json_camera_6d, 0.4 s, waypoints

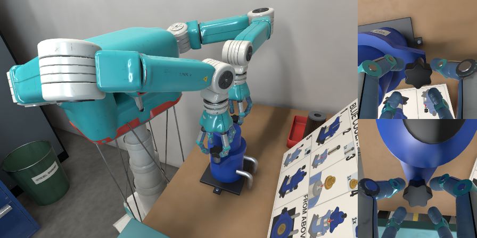R 107 79 599, 11 83 55, 36 48 -80, 45, tips 0 -29 123, 29 0 123, 0 29 123, -30 0 123. L 192 -12 721, 12 83 54, -12 -53 84, 57, tips 0 31 123, 30 0 123, 0 -40 124, -30 0 123. Base. Camera 596, -12 -83 -54
{"right": {"position": [0.107, 0.079, 0.599], "rotation": [0.924, -0.289, 0.248, 0.364, 0.476, -0.800], "gripper": 0.045, "thumb": [0.000, -0.029, 0.123], "index": [0.029, 0.000, 0.123], "middle": [0.000, 0.029, 0.123], "ring": [-0.030, 0.000, 0.123]}, "left": {"position": [0.192, -0.012, 0.721], "rotation": [-0.986, 0.164, -0.039, -0.121, -0.531, 0.839], "gripper": 0.057, "thumb": [0.000, 0.031, 0.123], "index": [0.030, 0.000, 0.123], "middle": [0.000, -0.040, 0.124], "ring": [-0.030, 0.000, 0.123]}, "base": [0.000, 0.000, 0.000]}

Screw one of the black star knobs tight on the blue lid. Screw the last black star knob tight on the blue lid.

{"right": {"position": [0.107, 0.078, 0.599], "rotation": [0.273, -0.555, 0.786, 0.955, 0.059, -0.291], "gripper": 0.047, "thumb": [0.000, -0.030, 0.123], "index": [0.030, 0.000, 0.123], "middle": [0.000, 0.029, 0.123], "ring": [-0.030, 0.000, 0.123]}, "left": {"position": [0.192, -0.013, 0.722], "rotation": [-0.492, 0.523, -0.697, -0.863, -0.188, 0.469], "gripper": 0.048, "thumb": [0.000, 0.030, 0.123], "index": [0.030, 0.000, 0.123], "middle": [0.000, -0.031, 0.123], "ring": [-0.030, 0.000, 0.123]}, "base": [0.000, 0.000, 0.000]}
